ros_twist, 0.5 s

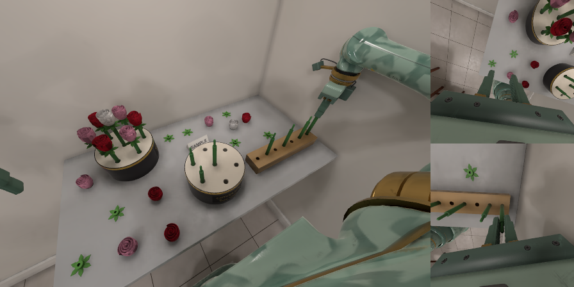R 380 -584 149, 1 1 -100, 28 -96 0, 11. L 410 209 274, 6 1 -100, 13 -99 0, 34. Base. Camera 160 -38 508, 57 -31 -76, -48 -88 0

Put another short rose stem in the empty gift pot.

right_twist: {linear: {x: 0.102, y: 0.129, z: 0.093}, angular: {x: 0.00, y: 0.00, z: 0.00}}
right_gripper: {position: 0.008}
left_twist: {linear: {x: 0.000, y: 0.000, z: 0.000}, angular: {x: 0.00, y: 0.00, z: 0.00}}
left_gripper: {position: 0.034}
cmd_vel: {linear: {x: 0.000, y: 0.000}, angular: {z: 0.000}}
